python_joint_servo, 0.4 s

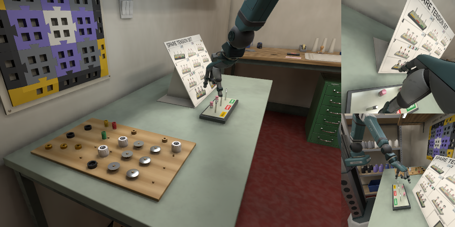R joints 49 37 109 -3 0, 451 -426 103, 0 0 -100, 65 -76 0, 68, tips 15 -9 124, 18 104 125, 6 44 80. Torso joints 655. Base. Camera 316 395 375, 32 -85 -42, -93 -36 0
arm.servo_j([0.855, 0.654, 1.896, -0.052, 0.003])
arm.gripper.move(0.068)
arm.move_thumb(0.015, -0.009, 0.124)
arm.move_index(0.018, 0.104, 0.125)
arm.move_middle(0.006, 0.044, 0.080)
torso.move(0.655)
base.move(0.000, 0.000, 0.000)

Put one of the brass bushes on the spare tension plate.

arm.servo_j([0.848, 0.654, 1.897, -0.053, 0.002])
arm.gripper.move(0.060)
arm.move_thumb(0.015, -0.001, 0.124)
arm.move_index(0.015, 0.095, 0.125)
arm.move_middle(0.006, 0.043, 0.074)
base.move(0.000, 0.000, -0.001)
